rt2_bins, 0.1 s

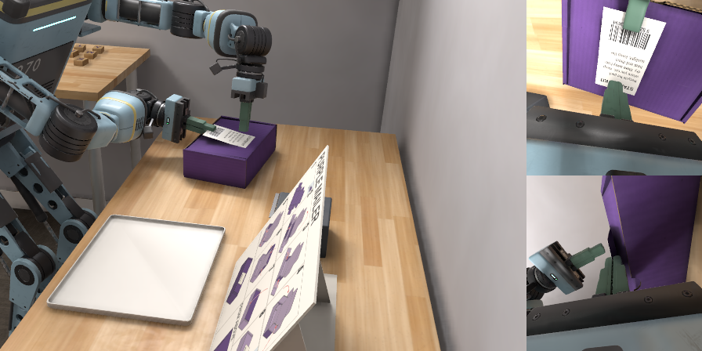R 557 48 91, 99 -2 -14, -14 1 -99, 0. L 646 49 114, -1 -21 -98, 1 98 -21, 0. Base. Camera 1071 -1232 656, -25 86 -45, 95 30 4

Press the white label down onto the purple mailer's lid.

0 128 128 128 128 128 128 244 128 128 120 128 128 128 255 128 128 128
